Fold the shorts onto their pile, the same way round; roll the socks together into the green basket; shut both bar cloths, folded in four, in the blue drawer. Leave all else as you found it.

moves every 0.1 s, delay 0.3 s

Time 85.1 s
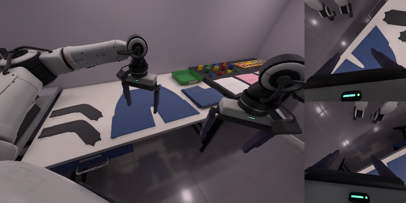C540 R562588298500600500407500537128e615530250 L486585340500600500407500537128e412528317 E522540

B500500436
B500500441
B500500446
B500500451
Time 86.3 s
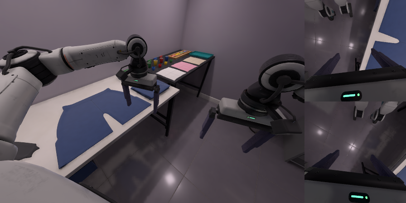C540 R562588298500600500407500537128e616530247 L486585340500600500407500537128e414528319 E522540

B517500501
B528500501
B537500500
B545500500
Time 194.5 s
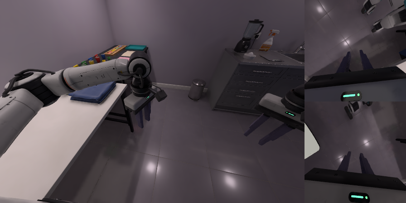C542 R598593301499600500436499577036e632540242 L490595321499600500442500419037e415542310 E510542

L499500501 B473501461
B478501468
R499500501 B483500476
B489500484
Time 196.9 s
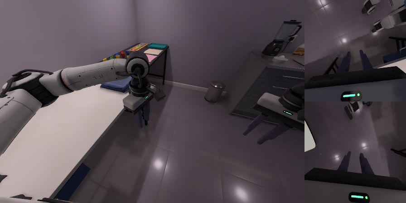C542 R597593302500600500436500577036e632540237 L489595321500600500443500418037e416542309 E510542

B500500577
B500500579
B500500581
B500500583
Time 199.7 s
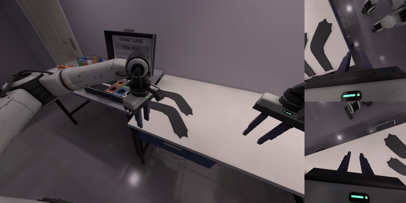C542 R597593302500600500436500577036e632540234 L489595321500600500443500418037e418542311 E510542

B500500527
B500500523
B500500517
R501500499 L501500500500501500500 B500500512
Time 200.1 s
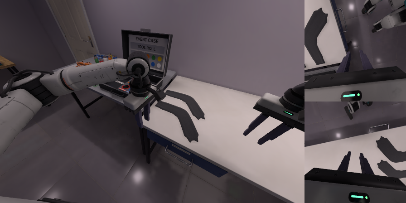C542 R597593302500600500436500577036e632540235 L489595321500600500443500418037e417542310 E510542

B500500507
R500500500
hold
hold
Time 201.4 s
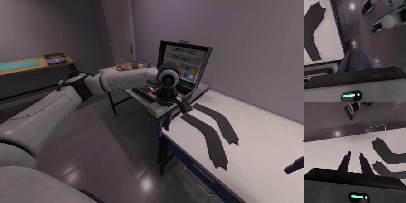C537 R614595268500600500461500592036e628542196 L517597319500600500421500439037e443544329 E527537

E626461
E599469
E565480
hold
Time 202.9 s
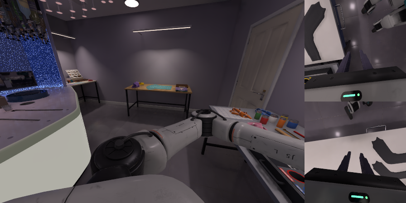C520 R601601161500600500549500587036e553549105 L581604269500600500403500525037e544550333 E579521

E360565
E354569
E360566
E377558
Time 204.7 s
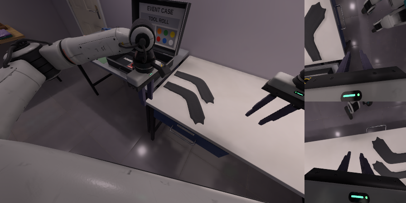C552 R600589300500600500439500579036e632537234 L493592324500600500439500421037e419539314 E512552

B541497438
R501501500 B545497431
B547497428
R501500500 B547497427
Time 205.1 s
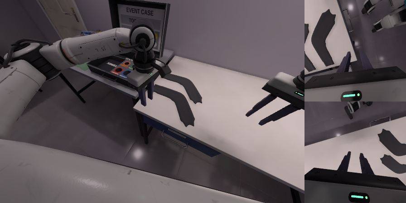C552 R600590300500600500439500579036e632537235 L493592324500600500439500421037e417538310 E512552

B544497430
B541497436
B536498444
B529499454
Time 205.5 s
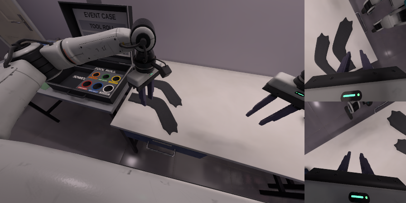C552 R600590300500600500439500579036e632537233 L493592323500600500439500421037e420538314 E512552

B521499466
R499499499 L499499499 B513500480
hold
R498499501
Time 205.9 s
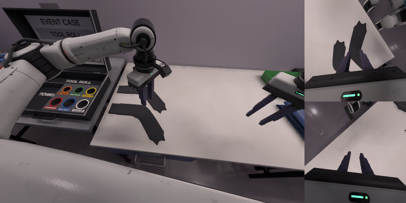C552 R600590300499600500439500579036e632537233 L493592323500600500439499421037e420538314 E512552

L498499499
hold
R501501500
hold
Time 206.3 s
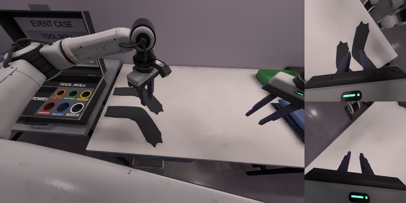C552 R600589300500600500439500579036e633537234 L493592324500600500439500421037e420538315 E512552

hold
R490501504500500500506 L496500499500502500500
R481502509500501500500 L491500498500503500500
R477502510 L489500498500504500500
R477502510 L489499498500504500500
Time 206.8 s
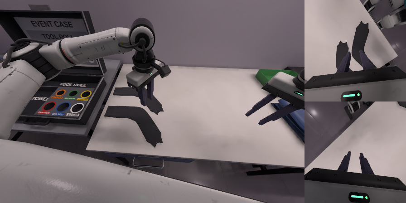C552 R600590300500600500439500579036e632537234 L492592323500600500439500421037e419538315 E512552

R478503510500501500500 L489499497500504500500
R477504510 L489500497500504500500
R476504511 L488500498500504500500
R476505511500501500500 L488499497500504500500
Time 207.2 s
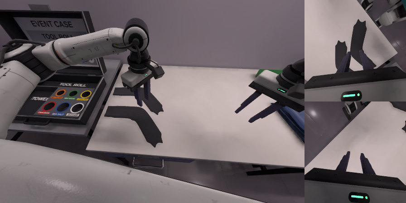C552 R591590304500600500440500580042e630538242 L488592323500600500435500424037e415538313 E512552

R475506511 L488499497499504500500
R474506512 L487499497499505501500
R474507512501501500500 L487500497500505501500
R473508512 L486500497500505500500
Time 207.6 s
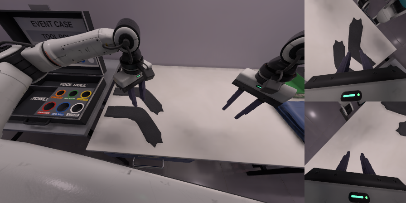C552 R579593309500600500441501581042e624540253 L482592321500600500430501429037e408539311 E512552

R473508512500501501500 L486499497500505500500
R472509512500501501500 L486499497500505500500
R472510513500501500500 L485499497500505500500
R472511513 L485499497500505500500
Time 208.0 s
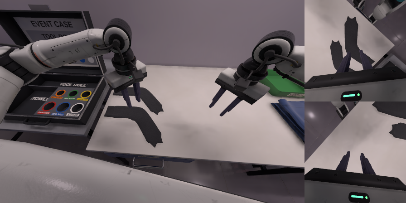C552 R567596315500600500442500581042e618542263 L476591320500600500424500435037e403539308 E512552

R471511513501501500500 L485499497500505500500
R472512513 L485500497500506500500
R472512513500501500500 L484500497500506500500
R472512513500502500500 L484499496499505500500
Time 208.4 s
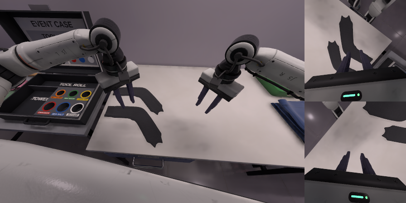C552 R557600320500600499443501582042e611544270 L471591319500600500420500440037e398539305 E512552

R472513513 L485499496499505501500
R473513512 L485499497500506501500
R474513512501501501500 L485499497500506500500
R475512512 L485500497500505500500
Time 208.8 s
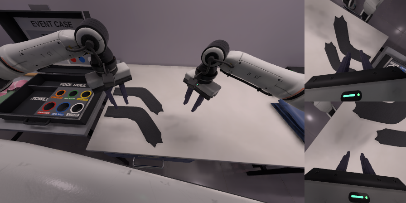C552 R544605325500600499445501583042e601546278 L464591317501600500415501447037e392538301 E512552

R476512511500501500500 L486500497500505500500
R476513511 L487499497500505500500
R477513511501501500500 L487499497500504500500
R478513510 L487499497500504500500
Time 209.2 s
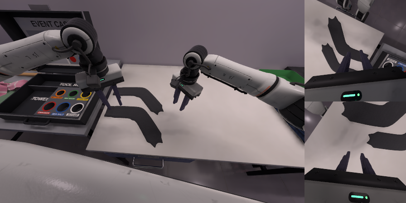C552 R532611331500600500446500584042e590549283 L457590316500600500411500454037e386538296 E512552

R480513510 L487499497500505501500
R480514510 L488500497500505501500
R481515509 L488500498500504500500
R482515508 L489499498500504500500
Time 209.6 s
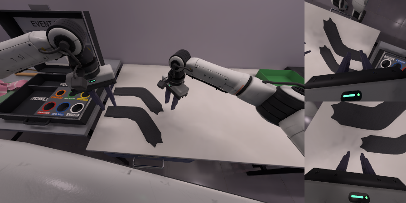C552 R521617336500600499447501585042e577551288 L451590314500600500408501462037e380538290 E512552

R483515508 L489499497499504500500
R484516508 L489500497499504500500
R484515508 L489500498500504500500
R485514507 L490500498500503500500
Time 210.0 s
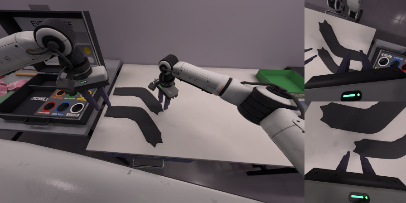C552 R514623339500600499447501585042e569553289 L446590313500600501405500467037e377537287 E512552

R491509504
hold
L500499500
hold
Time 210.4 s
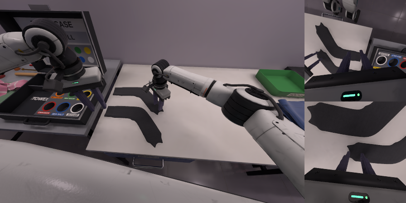C552 R507630343500600500447500585042e559555290 L441590312500600500404500473037e374537282 E512552

hold
R500501500
R500503501
R500504501
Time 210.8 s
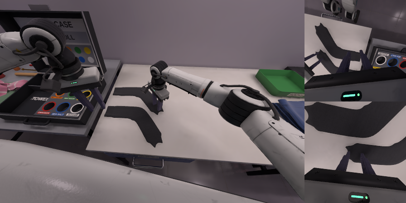C552 R506631343500600500447500585042e558555290 L441589312500600500404500473037e374537282 E512552

R499503500
R500502499
R500502500
R500503500
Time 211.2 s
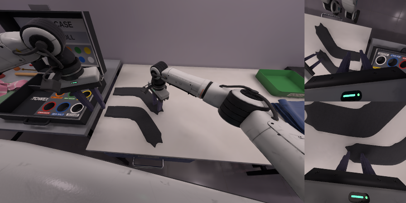C552 R506632343500600500447500585042e558556289 L441589312500600500404500473037e374537282 E512552

hold
R500502500
R500502500
R500503500
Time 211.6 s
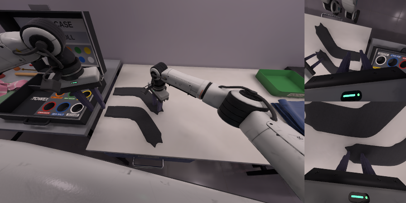C552 R506633343500600500447500585042e558556289 L441589312500600500404500473037e374537282 E512552

hold
R500502500
R500503500
hold
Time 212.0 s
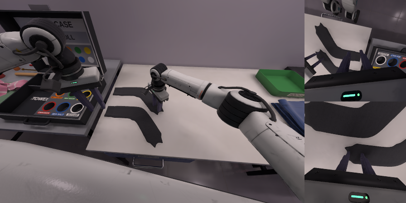C552 R506634343500600500447500585042e558557289 L441589312500600500404500473037e374537282 E512552

hold
hold
hold
R500503500
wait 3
R500503500500500500490
R500503500500500500490
R500503500499500500490
hold
R501504499500500500496
R501503499
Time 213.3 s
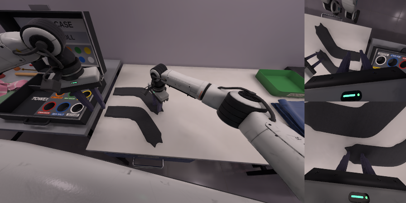C552 R506634343500600501447500585042e558557289 L441589312500600500404500473037e374537282 E512552

R501503499499500500495
hold
hold
hold
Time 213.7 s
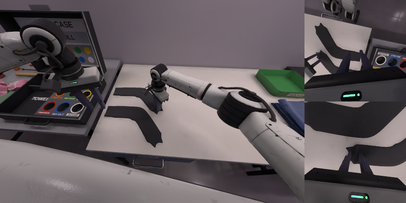C552 R506634343500600501447499585028e558557289 L441589312500600500404500473037e374537282 E512552

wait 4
R500503500500500500490
R500503500500500500490
R501502499500500499490
R501503499499500499496
R500503499499500500500
hold
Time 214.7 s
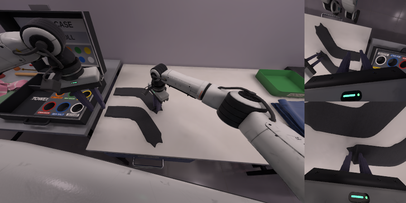C552 R506634343499600500447499585019e558557289 L441589312500600500404500473037e374537282 E512552

R501502500
hold
hold
hold
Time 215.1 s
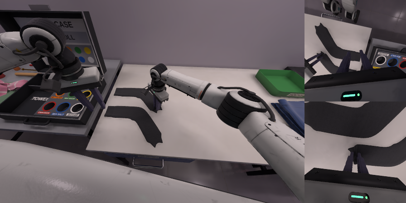C552 R506634343500600500447500585015e557557289 L441589312500600500404500473037e374537282 E512552

R500502500500500500493
R500502500500500500493
R501503499500500500493
R501503499500500500494
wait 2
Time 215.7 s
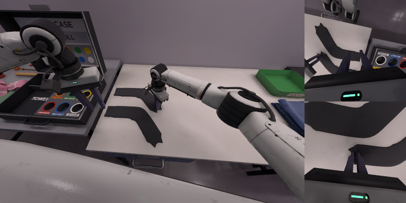C552 R506634343500600500447500585006e557557289 L441589312500600500404500473037e374537282 E512552

hold
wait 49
R499495500
R498487500
R496482500
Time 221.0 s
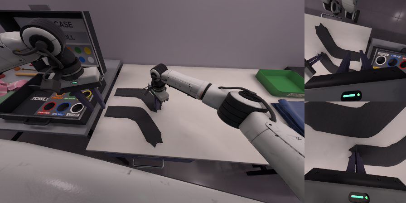C552 R506634343500600500447499585004e558557289 L441589312500600500404500473037e374537282 E512552

R496481499
R495481499
R495481500499500499500
R494481499
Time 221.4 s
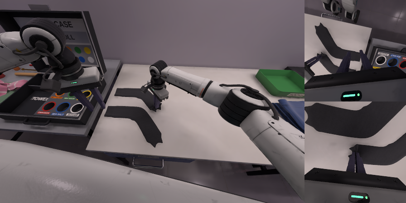C552 R505629343500600500447500585004e558554290 L441589312500600500404500473037e374537282 E512552

R494481499
R495481499
R494480499
R492478498
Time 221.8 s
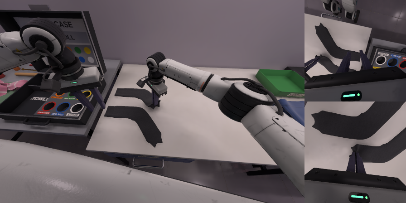C552 R503621343501600499447501585004e556550291 L441589312500600500404500473037e374537282 E512552

R490477497
R489475497
R488474496
R487473494
